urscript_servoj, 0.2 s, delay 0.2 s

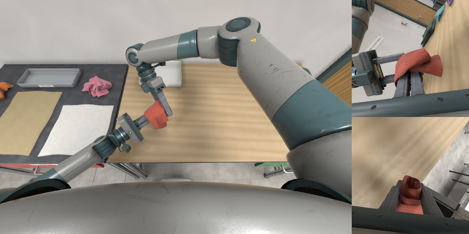R joints 85 -5 -108 73 112 -99 128, 471 47 952, -44 -37 -82, -63 -52 58, 45. L joints -4 45 -39 125 164 0 168, 464 80 967, 63 -77 0, -41 -34 -85, 4. Torso joints 800. Base. Head 0 60. Camera 122 3 1509, 50 0 -87, 0 -100 0
servoj([1.4896, -0.0935, -1.8889, 1.2827, 1.9628, -1.7299, 2.2399]) # right
rq_move(166) # right
servoj([-0.0758, 0.7841, -0.6795, 2.1879, 2.8584, -0.0059, 2.9318]) # left
rq_move(246) # left
set_torso([0.800])
set_base([0.000, 0.000, 0.0000])
set_head([0.0011, 1.0452])

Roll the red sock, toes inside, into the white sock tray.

servoj([1.4900, -0.0947, -1.8892, 1.2842, 1.9614, -1.7291, 2.2431]) # right
rq_move(173) # right
servoj([-0.0743, 0.7840, -0.6812, 2.1874, 2.8594, -0.0057, 2.9329]) # left
rq_move(255) # left
